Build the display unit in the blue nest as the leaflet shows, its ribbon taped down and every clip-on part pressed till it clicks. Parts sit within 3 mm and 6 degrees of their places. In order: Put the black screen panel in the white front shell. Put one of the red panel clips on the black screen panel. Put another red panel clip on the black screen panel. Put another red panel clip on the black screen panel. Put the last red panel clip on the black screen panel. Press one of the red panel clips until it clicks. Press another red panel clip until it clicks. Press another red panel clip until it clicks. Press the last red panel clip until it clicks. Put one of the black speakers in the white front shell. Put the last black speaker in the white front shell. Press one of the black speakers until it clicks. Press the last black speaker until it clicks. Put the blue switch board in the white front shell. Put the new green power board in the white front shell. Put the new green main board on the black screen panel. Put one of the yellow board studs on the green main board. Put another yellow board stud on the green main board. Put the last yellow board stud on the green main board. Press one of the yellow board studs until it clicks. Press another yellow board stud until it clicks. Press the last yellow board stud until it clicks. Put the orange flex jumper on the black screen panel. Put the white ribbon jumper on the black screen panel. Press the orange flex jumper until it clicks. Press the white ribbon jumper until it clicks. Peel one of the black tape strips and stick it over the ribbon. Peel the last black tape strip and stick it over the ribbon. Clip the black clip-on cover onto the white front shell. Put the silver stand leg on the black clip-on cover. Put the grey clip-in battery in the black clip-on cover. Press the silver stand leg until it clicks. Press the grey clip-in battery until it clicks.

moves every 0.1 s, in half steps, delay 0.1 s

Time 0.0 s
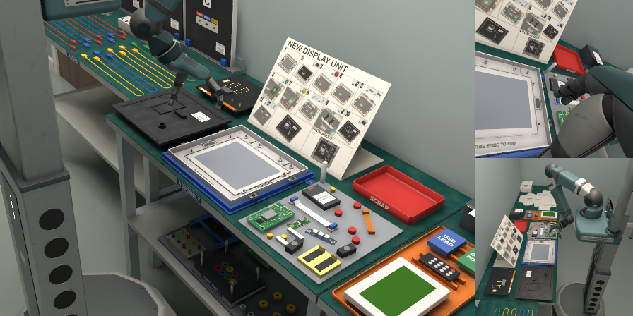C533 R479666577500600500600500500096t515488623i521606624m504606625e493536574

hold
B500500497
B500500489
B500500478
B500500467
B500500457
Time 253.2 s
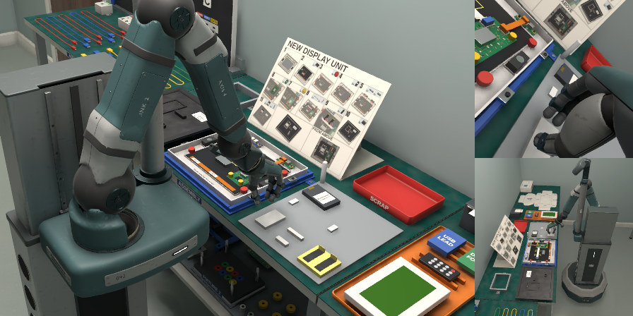C533 R529710532501600500579500562021t515529624i521565625m504565625e478580483

B557500499
B552500499
B548500499
B542500499
B536500499
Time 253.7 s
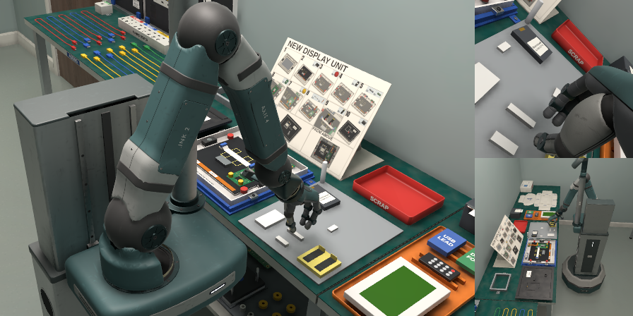C533 R547710508501600500579500561021t515529624i521565625m504565625e495580461

B529500500
B523500500
B516500500
B509500500
hold
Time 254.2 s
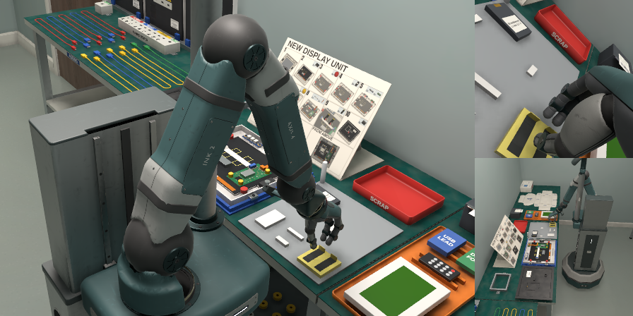C533 R555710497501600500579500561021t515529624i521565625m504565625e502580452

hold
hold
hold
R508518523500496500500
R514536545500494500500
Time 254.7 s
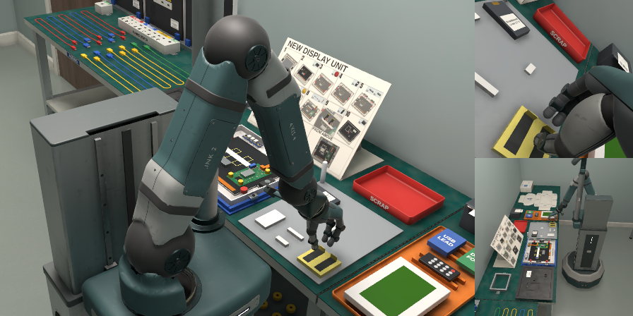C533 R555710498501600500579499562021t515529624i521565625m504565625e503581454

R511540535
R504530512
R497514501
R498504499500500500500
R498502499
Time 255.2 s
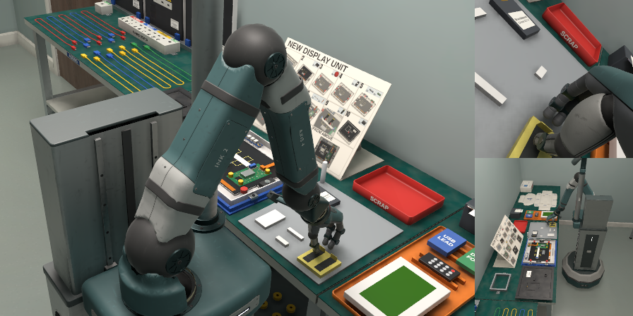C533 R557718503501600500577500564021t515529624i521565625m504565625e509585459

hold
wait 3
R501498498
hold
hold
hold
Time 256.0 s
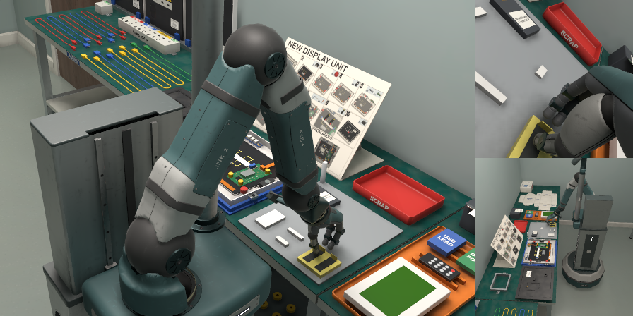C533 R557718503501600500577500564021t515529624i521565625m504565625e509585459

Rt500504500i500495500m500496500
hold
Ri500495500m500496500
Rt500503500i500495500m500496500
Rt500503500i500495500m500496500
Ri500495500m500496500
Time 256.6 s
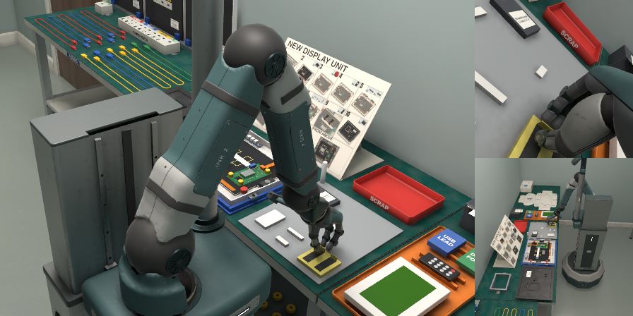C533 R557718503501600500577500564009t516534624i521558626m504559625e509585459

Rt500503500i500494500m500495500
Rt499503500m500495500
Rt499503500i500500499m500495500
Rt500503500m500501500
Rt500503500i500501499m500501499
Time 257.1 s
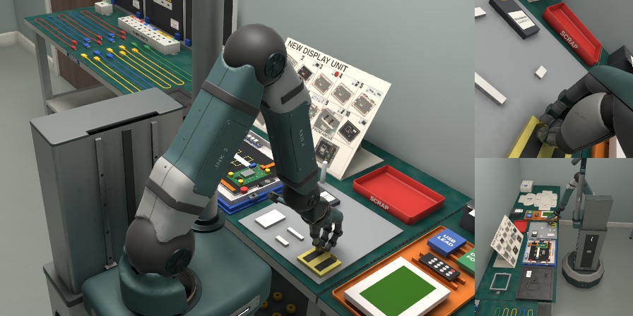C533 R557718503501600500577500564002t515538624i521555625m504554626e509585459

Rt500503501m500501500
Rt500503500
hold
Rt500503498i500497499m500499499
R500498500t501508497i499494498m500497498
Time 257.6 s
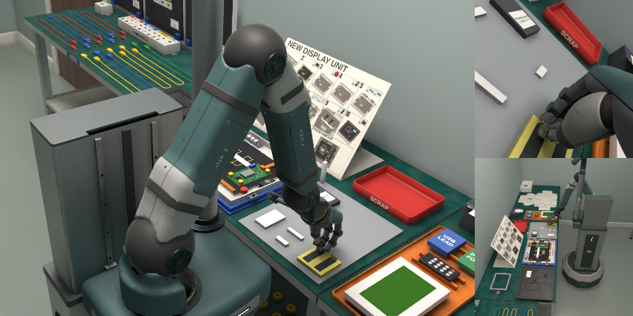C533 R557718503501600500577500564000t515541624i521556625m504555626e509585459

Rt501509496i499493497
R500498500m500497499
R500496500t501509497
R500492500
R500490500t501510496i500494498
